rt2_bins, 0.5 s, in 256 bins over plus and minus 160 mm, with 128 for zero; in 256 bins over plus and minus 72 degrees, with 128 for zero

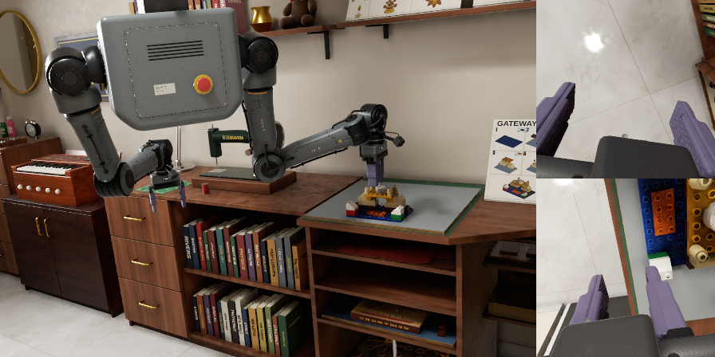R 27 -604 918, 0 0 -100, 59 -81 0, 38. L 463 -11 839, 0 0 -100, 0 -100 0, 94. Base. Camera -1371 257 1367, 91 -33 -25, -36 -93 -9

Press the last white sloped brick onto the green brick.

1 128 128 128 128 128 128 151 128 128 128 128 128 128 0 128 128 128
